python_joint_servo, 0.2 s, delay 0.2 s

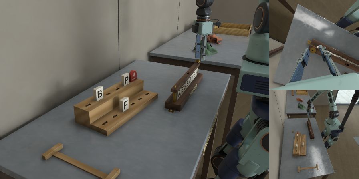R joints 69 32 28 117 -27 39 -63, 321 -312 937, -4 -2 -100, -65 76 1, 42. Torso joints 412. Base. Camera 84 958 1292, 40 -82 -41, -89 -45 1
arm.servo_j([1.204, 0.553, 0.493, 2.039, -0.478, 0.673, -1.097])
arm.gripper.move(0.042)
torso.move(0.412)
base.move(0.000, 0.000, 0.000)

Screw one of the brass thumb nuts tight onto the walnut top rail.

arm.servo_j([1.352, 0.627, 0.685, 2.028, -0.655, 0.703, -1.683])
